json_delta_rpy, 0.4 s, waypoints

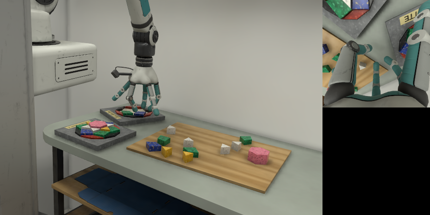R 596 -11 87, 0 0 -100, 93 -36 0, 43, tips 0 -30 147, 111 -36 131, 18 24 147, -17 24 147, -110 -36 132. Base. Camera -445 -509 416, 89 36 -27, 39 -92 7

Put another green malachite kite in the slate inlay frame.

{"arm": {"position": {"x": -79.2, "y": -103.0, "z": -0.8}, "rotation": {"roll": -0.3, "pitch": 0.2, "yaw": -25.9}, "thumb": {"thumb_x": 0.0, "thumb_y": 0.3, "thumb_z": 0.3}, "index": {"index_x": 1.5, "index_y": -0.5, "index_z": -1.9}, "middle": {"middle_x": -0.1, "middle_y": 0.0, "middle_z": 0.0}, "ring": {"ring_x": 0.1, "ring_y": -0.1, "ring_z": 0.0}, "little": {"little_x": -2.9, "little_y": -0.3, "little_z": -2.7}}, "base": {"forward": -0.3, "left": -0.2, "turn_left": 0.0}}
